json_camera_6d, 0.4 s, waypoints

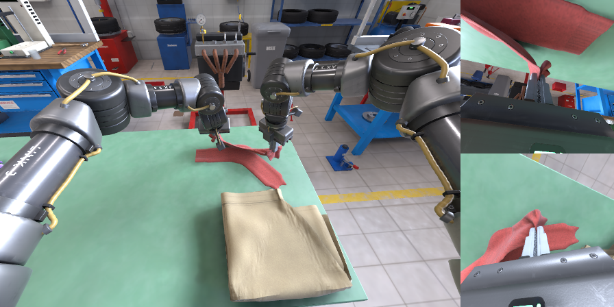R 165 -21 671, 13 62 78, 64 54 -54, 3. L -62 -87 732, -4 14 99, -100 5 -5, 3. Base. Head 0 45. Camera 1347, 0 -71 -71
{"right": {"position": [0.165, -0.021, 0.671], "rotation": [0.754, -0.571, 0.325, 0.644, 0.543, -0.540], "gripper": 0.003}, "left": {"position": [-0.062, -0.087, 0.732], "rotation": [0.061, 0.989, -0.134, -0.997, 0.055, -0.050], "gripper": 0.003}, "base": [0.000, 0.000, 0.000], "head": [0.000, 0.785]}

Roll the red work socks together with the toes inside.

{"right": {"position": [0.156, 0.015, 0.672], "rotation": [0.754, -0.570, 0.327, 0.644, 0.543, -0.540], "gripper": 0.003}, "left": {"position": [-0.073, -0.051, 0.735], "rotation": [0.062, 0.989, -0.135, -0.997, 0.055, -0.052], "gripper": 0.000}, "base": [0.000, 0.000, 0.000], "head": [-0.001, 0.785]}
